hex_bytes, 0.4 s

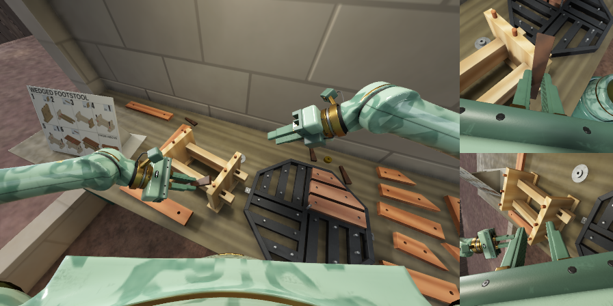R 128 314 291, -68 68 28, 73 66 18, 30. L -115 420 205, 75 64 14, 8 12 -99, 15. Base. Camera 616, 0 80 61, 100 0 0

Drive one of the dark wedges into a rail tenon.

7D362F9739F178F7C3BA9B1D56196A9649215DEFFF800800800
